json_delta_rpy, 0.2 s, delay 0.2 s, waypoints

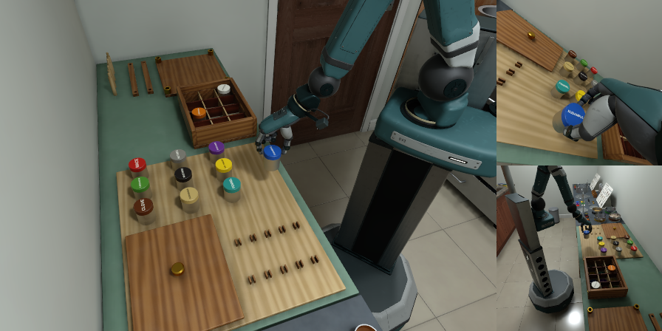R 302 -322 153, 0 0 -100, 57 -82 0, 30, tips 15 15 125, 15 77 125, 6 44 67. Base. Camera 921 7 767, -60 -40 -70, -56 83 1

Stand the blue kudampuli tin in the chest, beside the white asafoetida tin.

{"arm": {"position": {"x": -53.3, "y": -72.4, "z": 13.8}, "rotation": {"roll": 0.5, "pitch": 0.1, "yaw": -11.1}, "grip": 0.16, "thumb": {"thumb_x": 0.3, "thumb_y": 5.7, "thumb_z": -0.8}, "index": {"index_x": 0.5, "index_y": -5.6, "index_z": -0.6}, "middle": {"middle_x": 0.0, "middle_y": 0.0, "middle_z": 0.4}}}
